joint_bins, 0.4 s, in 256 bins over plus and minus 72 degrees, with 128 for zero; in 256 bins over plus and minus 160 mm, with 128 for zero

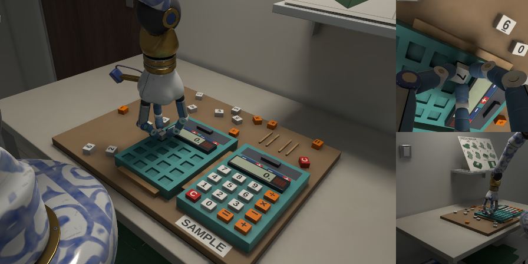R joints -27 27 -17 126 26 25 -8, 439 97 865, 9 8 -99, 99 -7 8, 20, tips 0 -17 146, 17 9 147, -15 9 146. Torso joints 534. Base. Camera 17 -328 1252, 66 51 -55, 64 -77 5

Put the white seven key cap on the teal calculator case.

127 130 127 127 128 129 131 9 128 128 128 128 128 128 128 128 128 128 128 128 128
